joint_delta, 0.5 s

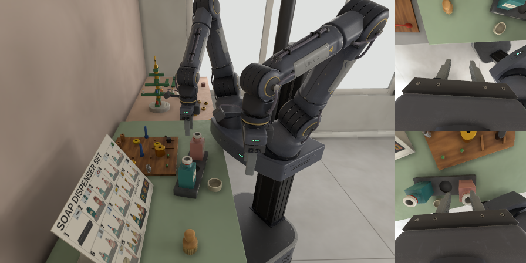R joints -36 20 -12 123 -19 48 81, 332 -101 179, 0 0 -100, -67 -74 0, 46. L joints -3 5 -5 105 -21 71 -35, 382 293 281, 0 0 -100, -63 -78 0, 46. Torso joints 520. Base. Camera 768 644 672, -47 -73 -50, -84 54 0

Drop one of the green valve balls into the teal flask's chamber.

R609670488367509429396481 L500499500501500500500500
